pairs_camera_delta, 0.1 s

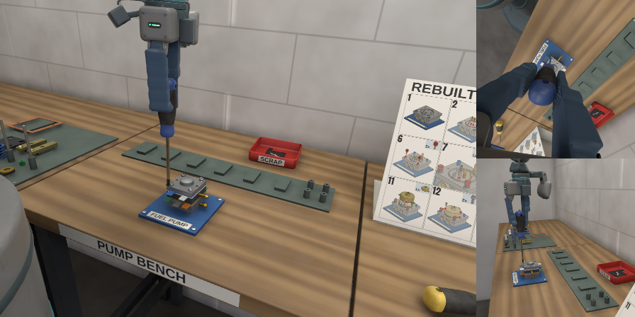R -123 -100 547, -8 90 42, 7 -42 91, 31. Base. Camera 372, 7 -90 -43

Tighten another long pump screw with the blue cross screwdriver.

position x=+9 y=+1 z=+3 rotation rx=-1.8 ry=+28.8 rz=+13.8 grip=-8
